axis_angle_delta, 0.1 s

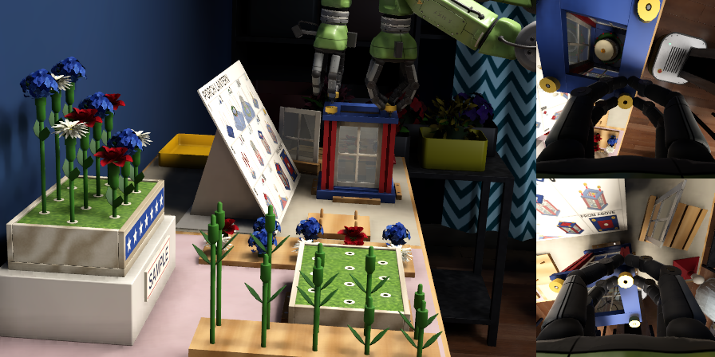R 654 -61 209, 7 -1 -100, -14 -99 0, 0, tips 19 -9 143, 18 6 143, -18 17 146, -18 -18 146. L 519 46 209, 2 -7 -100, -98 -18 0, 0, tips 18 10 144, 18 -5 142, -18 -18 146, -18 18 147. Base. Camera 620 1903 537, 8 -96 -26, -100 -9 3

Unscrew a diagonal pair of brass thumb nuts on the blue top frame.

right position: 0.0 0.0 -0.5; thumb: 0.0 -0.1 0.0; index: 0.0 0.0 0.0; middle: 0.0 -1.2 -0.4; ring: 0.0 1.2 -0.4
left position: 0.0 0.0 0.0; gripper: 0.0; thumb: 0.0 -0.1 -0.1; index: 0.0 0.1 0.0; middle: 0.0 1.3 -0.5; ring: 0.0 -1.5 -0.5
base: 0.0 0.0 0.0
